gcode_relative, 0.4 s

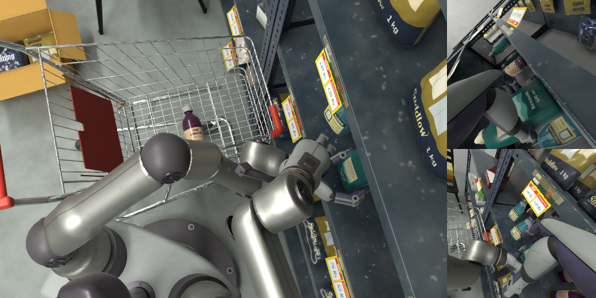R 366 -218 1127, 0 0 -100, 98 -20 0, 106, tips 16 -12 136, 28 115 137, 6 116 138, -18 116 134. L 464 -370 958, 70 -72 1, 72 70 1, 79, tips 14 3 137, 26 -93 138, 5 -93 138, -16 -94 134. Camera 106 -163 2052, 25 10 -96, 41 -91 1

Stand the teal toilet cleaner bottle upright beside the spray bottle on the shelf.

T2 G91 G1 X0.1 Y0.0 Z2.0 A0.0 B0.0 C0.0 S83.7
T2 M100 (thumb) 1.1 31.4 -0.4
T2 M100 (index) 1.0 -19.1 2.0
T2 M100 (middle) 0.0 -12.2 2.0
T2 M100 (ring) 0.0 -7.4 0.1
